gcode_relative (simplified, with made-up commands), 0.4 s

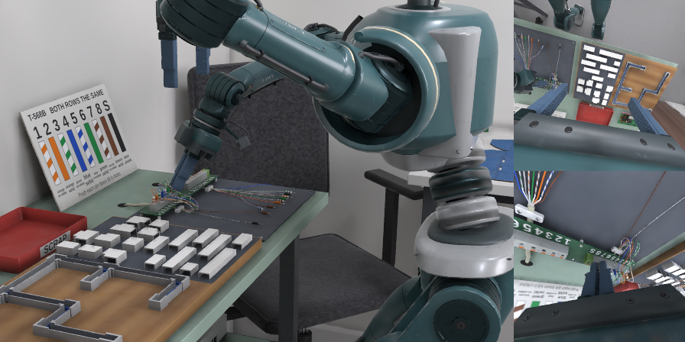R 497 -52 849, 36 34 -87, -69 72 -1, 4. L 354 200 1125, 0 0 -100, 0 100 0, 110. Base. Camera -212 1418 1376, 33 -90 -29, -94 -35 1

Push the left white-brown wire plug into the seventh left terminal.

T1 G91 G1 X0.0 Y0.8 Z1.5 A0.0 B0.0 C0.0 S18.8
